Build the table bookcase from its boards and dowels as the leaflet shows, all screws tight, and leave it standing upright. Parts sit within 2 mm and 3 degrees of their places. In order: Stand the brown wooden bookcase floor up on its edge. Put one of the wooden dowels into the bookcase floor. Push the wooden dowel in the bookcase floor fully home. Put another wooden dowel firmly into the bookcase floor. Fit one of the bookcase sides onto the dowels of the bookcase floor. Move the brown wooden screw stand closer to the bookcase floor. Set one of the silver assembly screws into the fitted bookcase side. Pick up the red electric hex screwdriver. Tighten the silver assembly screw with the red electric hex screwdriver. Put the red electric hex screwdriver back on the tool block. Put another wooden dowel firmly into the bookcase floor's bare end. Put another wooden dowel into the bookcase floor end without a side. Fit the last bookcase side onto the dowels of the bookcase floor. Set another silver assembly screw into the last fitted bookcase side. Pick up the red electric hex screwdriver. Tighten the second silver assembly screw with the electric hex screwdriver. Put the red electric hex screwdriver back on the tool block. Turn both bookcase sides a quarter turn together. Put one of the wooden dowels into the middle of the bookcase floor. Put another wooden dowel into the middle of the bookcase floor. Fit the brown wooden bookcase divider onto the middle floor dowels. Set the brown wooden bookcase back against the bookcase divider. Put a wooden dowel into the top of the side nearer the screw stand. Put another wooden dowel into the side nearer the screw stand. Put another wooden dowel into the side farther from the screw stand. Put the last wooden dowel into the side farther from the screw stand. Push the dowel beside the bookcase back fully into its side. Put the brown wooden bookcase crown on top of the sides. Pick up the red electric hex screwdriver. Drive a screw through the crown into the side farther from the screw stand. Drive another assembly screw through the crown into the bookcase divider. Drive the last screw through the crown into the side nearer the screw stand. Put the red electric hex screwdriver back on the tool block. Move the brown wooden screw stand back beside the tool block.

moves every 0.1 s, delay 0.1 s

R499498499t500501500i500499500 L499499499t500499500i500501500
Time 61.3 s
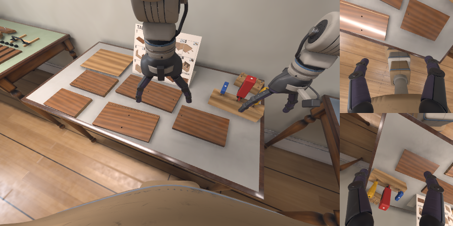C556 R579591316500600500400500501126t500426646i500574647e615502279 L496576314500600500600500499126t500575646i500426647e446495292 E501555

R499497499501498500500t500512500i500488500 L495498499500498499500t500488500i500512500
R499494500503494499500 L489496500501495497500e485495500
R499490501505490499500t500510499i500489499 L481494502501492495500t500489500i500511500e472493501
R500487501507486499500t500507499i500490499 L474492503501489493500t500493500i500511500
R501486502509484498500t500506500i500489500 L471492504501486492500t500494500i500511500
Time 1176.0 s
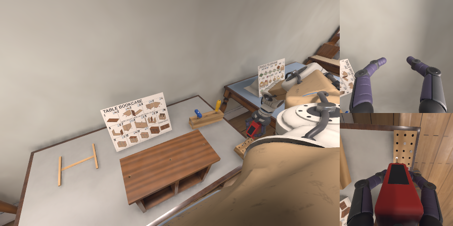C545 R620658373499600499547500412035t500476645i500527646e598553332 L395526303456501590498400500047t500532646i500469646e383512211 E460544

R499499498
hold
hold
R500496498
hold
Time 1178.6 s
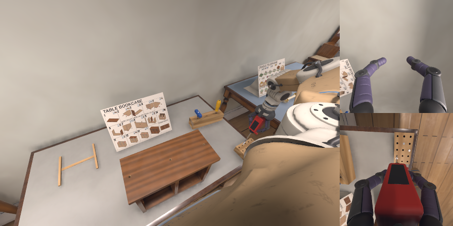C545 R621645373499600499547500412035t500476645i500527646e603546328 L395526303456501590498400500047t500532646i500469646e383512212 E460544

R499490498
hold
R499497498
hold
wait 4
R497493499
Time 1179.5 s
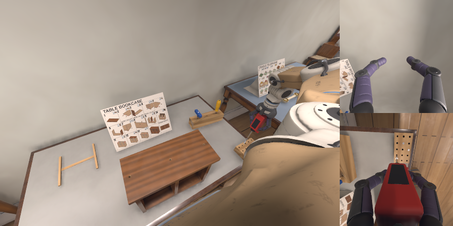C545 R620644373499600499547500412035t500476645i500527646e603546328 L395526303456501590498400500047t500532646i500469646e383512212 E460544

R492489501500500501500
R483491504500500502500
R474493508501500503500
R466495511501501504500
R459494513500501505500
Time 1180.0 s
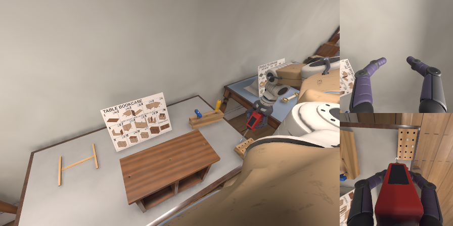C545 R612641376495600500547502412035t500476645i500527646e602545329 L395526303456501590498400500047t500532646i500469646e383512212 E460544

R454494515500500506500
R451493517501500506500
R450492514501500506500
R449489511500500506500
R448487509500500506500
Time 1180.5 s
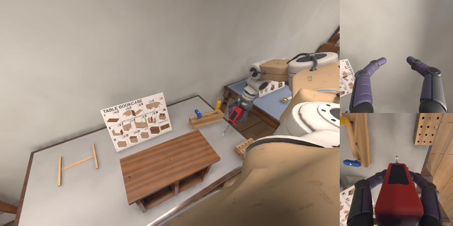C545 R587639385485599500546507411035t500476645i500527646e594545335 L395526303456501590498400500047t500532646i500469646e384512211 E460544

R448486508500500506500
R449486507499500506500
R449485506499500506500
R449484503499499505500
R448482500499499505500
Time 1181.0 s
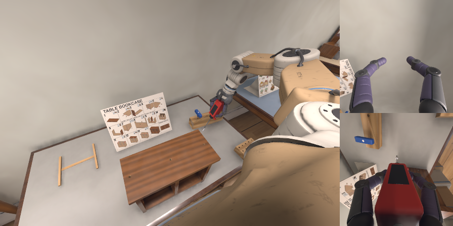C545 R559632390475597499545511411035t500476645i500527646e586543341 L395526303456501590498400500047t500532646i500469646e384512211 E460544

R449480498499500505500e481494509
R449479496499499505500e479493509
R449479494498499504500e476493509
R450480492498499504500e477493508
R451478489498499503500
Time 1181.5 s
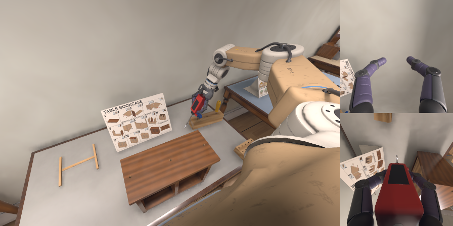C545 R531624389468594496545512412035t500476645i500527646e576540345 L395526303456501590498400500047t500532646i500469646e384512212 E460544

R452475487498499503500
R451475484498499503500
R454476483497499503500
R455476480497498502500
R457475477498498501500
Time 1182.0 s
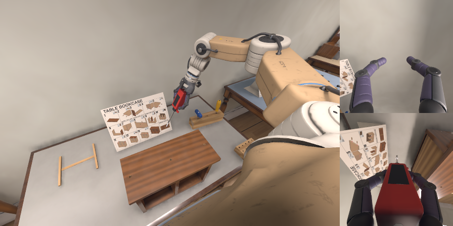C545 R505612382463592491546510412035t500476645i500527646e565536347 L395526303456501590498400500047t500532646i500469646e384512212 E460544

R457475475498498501500
R458474473497498501500
R460474469497498500500e472486500
R462475466498498499500e473481498
R464475465498498499500e474481497
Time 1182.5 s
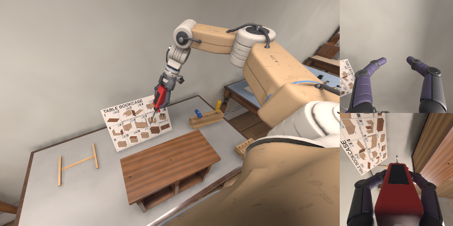C545 R483599368463592486549507413035t500476645i500527646e553529348 L395526303456501590498400500047t500532646i500469646e385511212 E460544

R465475462498498498500e471481495
R469477460498499497500e472483494
R471477456499499496500e471479491
R475478454499499496500e471481490
R478481453499499495500e470480487
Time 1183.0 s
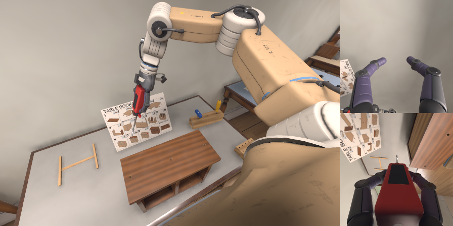C545 R466588348468593483552502414035t500476645i500527646e540519344 L396526303456501590498400500047t500532646i500469646e385511212 E460544

R482483451500499494500e469478484
R486484449502499492500e469476480
R491487446503500491500e468476477
R496490445504501491500e469476474
R501493449505502491500e472478473
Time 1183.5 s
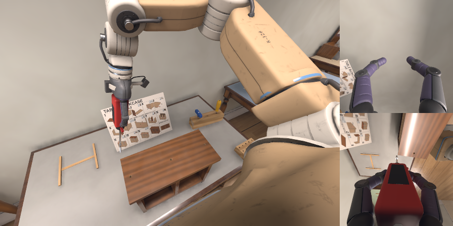C545 R459581321481597486552497415035t500476645i500527646e525506334 L396526303456501590498400500047t500532646i500469646e385511212 E460544

R506496455506503491500e473482472
R509499461506503491500e477483472
R510502467506503492500e479487474
R508506478504502494500e484495483
R506510487502501496500
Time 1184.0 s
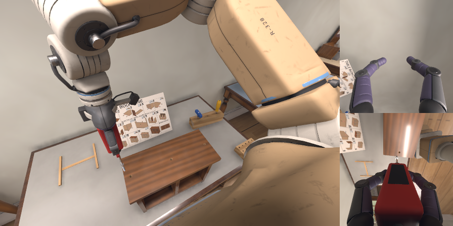C544 R462582301496600498547500412035t500476645i500527646e514499321 L395526303456501590498400500047t500532646i500469646e385512213 E460544

R504510494
R503508498
hold
hold
R502498499
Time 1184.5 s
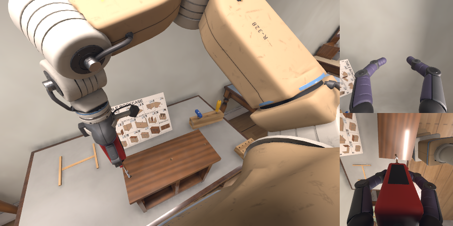C545 R463586299499600499547500412035t500476645i500527646e512501321 L395526303456501590498400500047t500532646i500469646e385512212 E460544

hold
hold
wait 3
R502498500
R503498501
hold
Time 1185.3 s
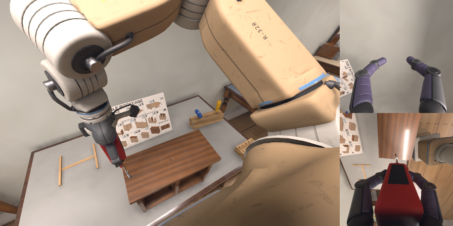C545 R463586299499600499547500412035t500476645i500527646e512501321 L395526303456501590498400500047t500532646i500469646e385512213 E460544

R503498500
hold
hold
R502500502
R502502504
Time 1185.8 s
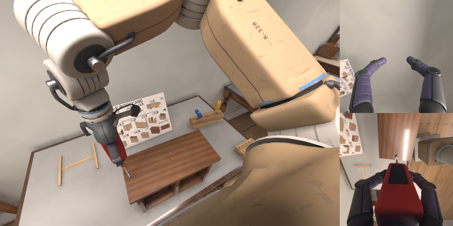C545 R463587299499600499547500412035t500476645i500527646e513501322 L396526303456501590498400500047t500532646i500469646e385512212 E460544

R502503503
R501502502
hold
R502498499
hold
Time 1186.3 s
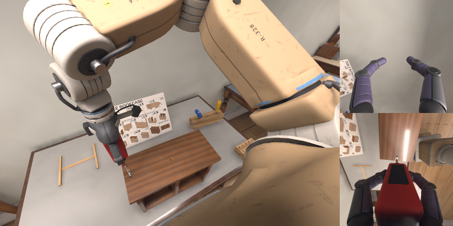C545 R463588301499600499547500412035t500476645i500527646e512502322 L395526303456501590498400500047t500532646i500469646e385512212 E460544

hold
hold
R502499500
R501500500
R501501499
R502502499
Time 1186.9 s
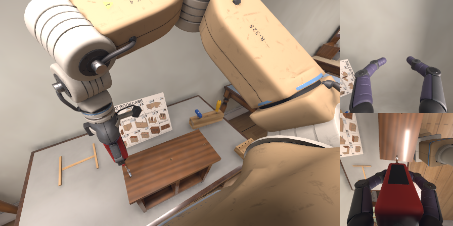C545 R463589301499600499547500412035t500476645i500527646e512503322 L396526303456501590498400500047t500532646i500469646e385512212 E460544

R502502499
R502502499
R502502499
R502502500
R502501500
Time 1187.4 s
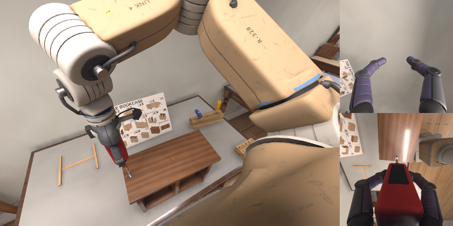C545 R463591301499600499547500412035t500476645i500527646e512504323 L396526303456501590498400500047t500532646i500469646e385512212 E460544

R502501499
R502502499
R502502499
R501502500
R501501500501500500500
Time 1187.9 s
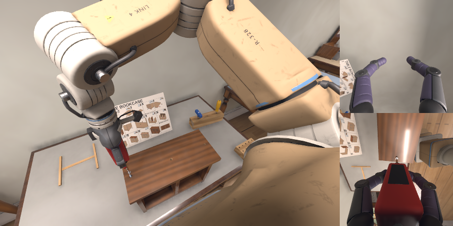C545 R463593301499600499547500412035t500476645i500527646e511505323 L396526303456501590498400500047t500532646i500469646e385512212 E460544

hold
R502499499
hold
hold
hold
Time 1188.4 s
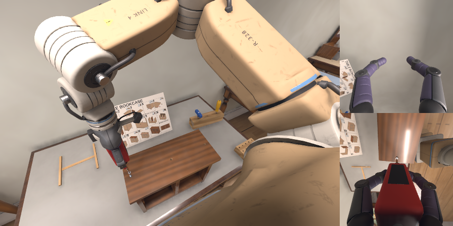C545 R463594301499600500547500412035t500476645i500527646e511505323 L396526303456501590498400500047t500532646i500469646e385512213 E460544

R502500500
R502503500
R502505499
R502506499
R502505500
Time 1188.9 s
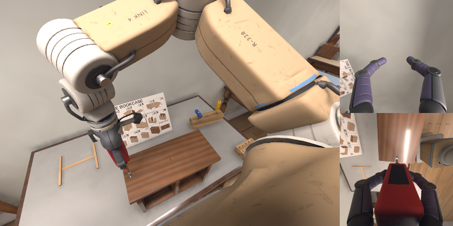C544 R463595301499600500547500412034t500476645i500527646e510506324 L396526303456501590498400500047t500532646i500469646e385512213 E460544

hold
hold
hold
hold
R503504500
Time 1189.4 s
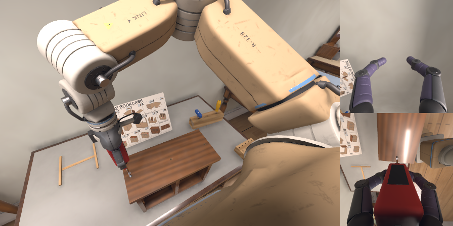C544 R463595301499600499547500412034t500476645i500527646e510506324 L395526304456501590498400500047t500532646i500469646e385512213 E460544

hold
R503504500
hold
hold
R502504500
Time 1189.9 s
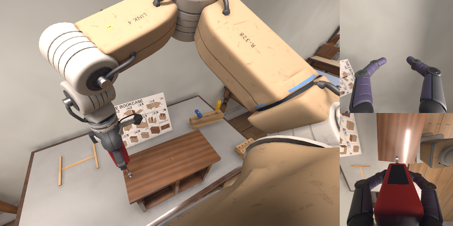C544 R463596301499600499548500412034t500476645i500527646e510507324 L395526303456501590498400500047t500532646i500469646e385512213 E460544

hold
R503504500
hold
R502504501
R502504501
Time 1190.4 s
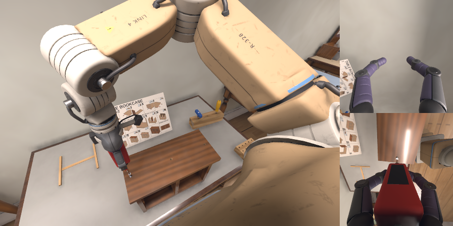C544 R463597301498600500548500412034t500476645i500527646e510507324 L395526303456501590498400500047t500532646i500469646e385512213 E460544

R503504500
hold
R502504500
R502504500
hold
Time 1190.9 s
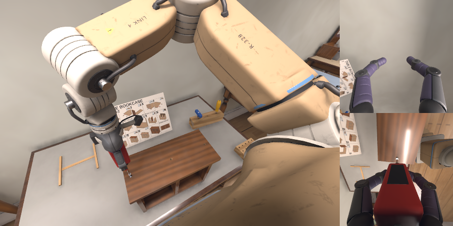C544 R463597301499600499548500412034t500476645i500527646e510507324 L395526303456501590498400500047t500532646i500469646e385512213 E460544

R503504500
R503504500
R502504500
R502504500
hold
